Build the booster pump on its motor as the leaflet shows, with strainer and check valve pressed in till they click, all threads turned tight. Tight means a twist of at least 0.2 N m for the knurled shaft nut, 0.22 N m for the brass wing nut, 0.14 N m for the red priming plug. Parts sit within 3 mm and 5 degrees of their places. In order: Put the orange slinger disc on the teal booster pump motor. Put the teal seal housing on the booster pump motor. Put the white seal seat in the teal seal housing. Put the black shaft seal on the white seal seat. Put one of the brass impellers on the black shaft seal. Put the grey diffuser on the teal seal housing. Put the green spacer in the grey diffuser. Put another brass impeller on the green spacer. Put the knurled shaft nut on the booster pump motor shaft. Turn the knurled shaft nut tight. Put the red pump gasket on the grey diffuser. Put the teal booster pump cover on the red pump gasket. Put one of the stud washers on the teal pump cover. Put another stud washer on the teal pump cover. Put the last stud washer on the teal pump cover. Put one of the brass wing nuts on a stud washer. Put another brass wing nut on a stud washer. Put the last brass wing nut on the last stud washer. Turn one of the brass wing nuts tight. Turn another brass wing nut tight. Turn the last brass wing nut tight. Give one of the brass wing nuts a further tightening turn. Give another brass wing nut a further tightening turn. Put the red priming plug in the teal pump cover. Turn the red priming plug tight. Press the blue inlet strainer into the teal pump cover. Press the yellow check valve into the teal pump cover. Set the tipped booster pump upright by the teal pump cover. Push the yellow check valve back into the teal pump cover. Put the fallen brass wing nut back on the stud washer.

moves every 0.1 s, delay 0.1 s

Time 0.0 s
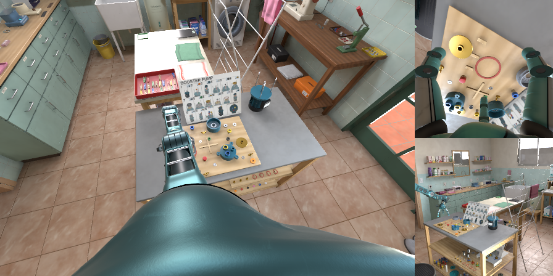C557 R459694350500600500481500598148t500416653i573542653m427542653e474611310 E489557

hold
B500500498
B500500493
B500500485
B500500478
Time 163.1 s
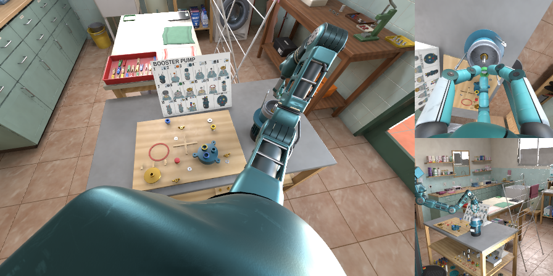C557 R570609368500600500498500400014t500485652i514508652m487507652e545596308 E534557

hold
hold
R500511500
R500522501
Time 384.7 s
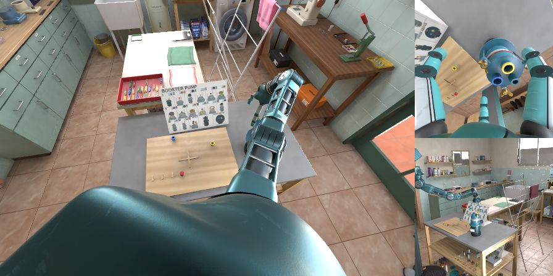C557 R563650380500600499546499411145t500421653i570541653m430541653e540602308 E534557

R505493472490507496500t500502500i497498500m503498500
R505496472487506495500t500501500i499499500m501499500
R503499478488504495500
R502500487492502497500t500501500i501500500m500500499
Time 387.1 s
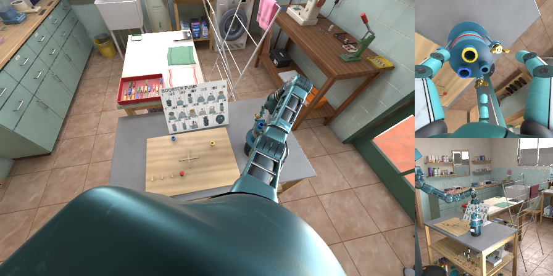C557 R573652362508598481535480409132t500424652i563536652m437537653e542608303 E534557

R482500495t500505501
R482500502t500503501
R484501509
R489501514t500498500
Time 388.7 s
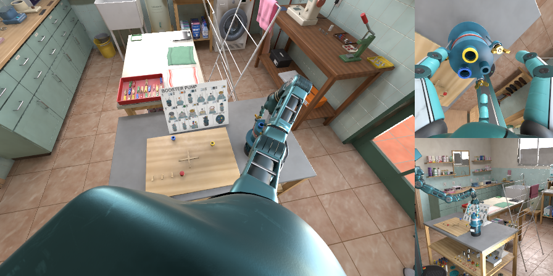C557 R573652363508598481535480409134t500420651i563536652m437537653e542608303 E534557

R482500493t500509502
R481500499
R483500507
R488501513
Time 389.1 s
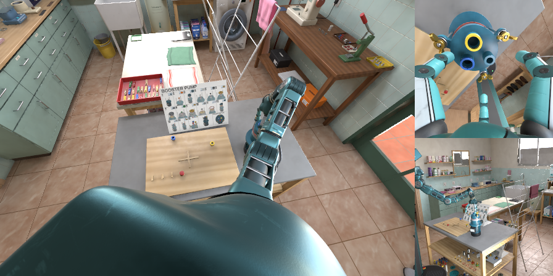C557 R567652361508598481535480408126t500432653i563536652m437537653e539613301 E534557

R493501517t500497500
R501501518t500495499
R507501516t500493499
R509500512t500491499
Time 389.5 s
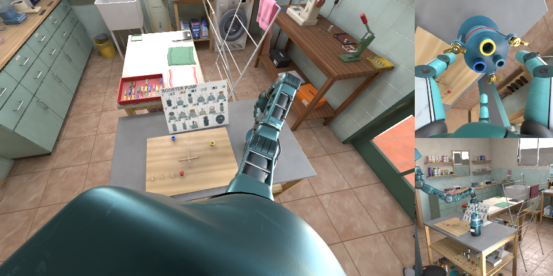C557 R565652367507598480535479409125t500433653i563536652m437537653e538609305 E534557

Rt500491499
Rt500493499
Rt500496499
Rt500498499
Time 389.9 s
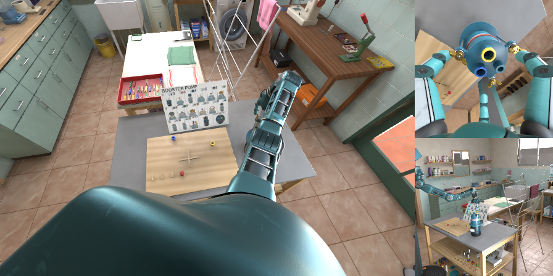C557 R567652369508598481536479409131t500424652i563536652m437537653e539605307 E534557

hold
R505500500t500501500
R512500501t500502500
R516500498
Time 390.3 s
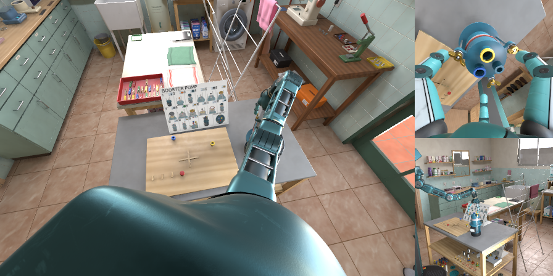C557 R568652369508598481536479409132t500423652i563536652m437537653e540605307 E534557

R516500493t500503500
R513500488t500503501
R507500483t500505501
R500500482
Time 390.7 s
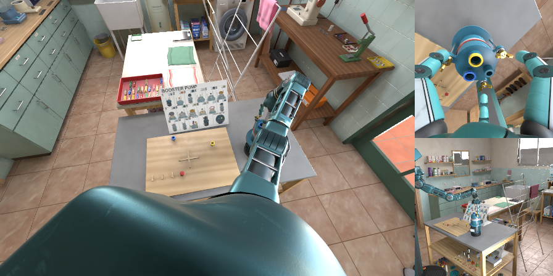C557 R574652366508598481536480409133t500423651i563536652m437537653e543604305 E534557

R492501483t500507502
R487501488t500507502
R483501493t500507502
R482500501
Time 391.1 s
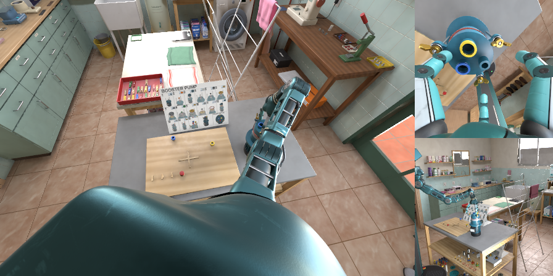C557 R571652360508598481535480408129t500428653i563536652m437537653e541612301 E534557

R483500507t500501500
R488500513t500498499
R493500517t500495499
R500500518t500493499
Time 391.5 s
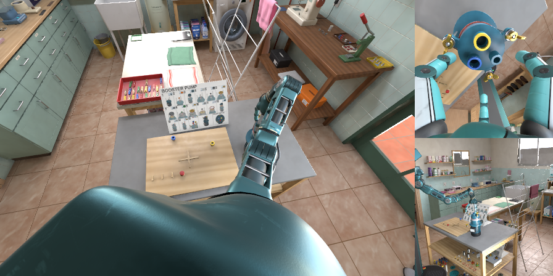C557 R565652363508598481535479409125t500434654i563536652m437537653e538613303 E534557

R507500516t500492499
R512500512t500491498
R517500507t500492498
R519500501t500493498
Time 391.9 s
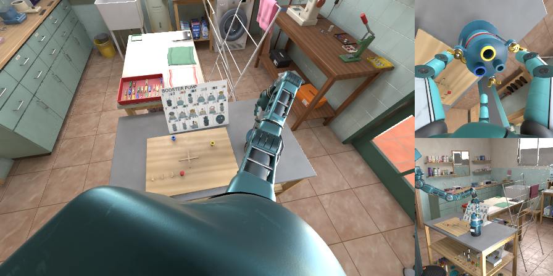C557 R568652369507598480536479409129t500427653i563536652m437537653e540605307 E534557

R518500494
R514500488
R508500484t500503501
R501500482t500505502
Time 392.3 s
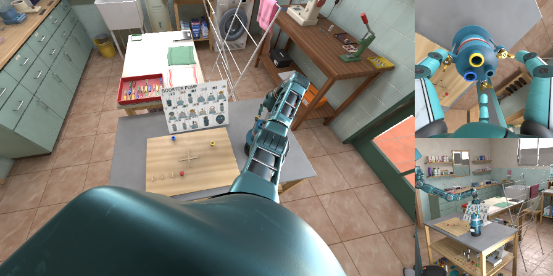C557 R573652366508598481536480409135t500419650i563536652m437537653e543604305 E534557

R494500483t500508502
R488500487t500509502
R483501491t500510502
R481501498t500508502
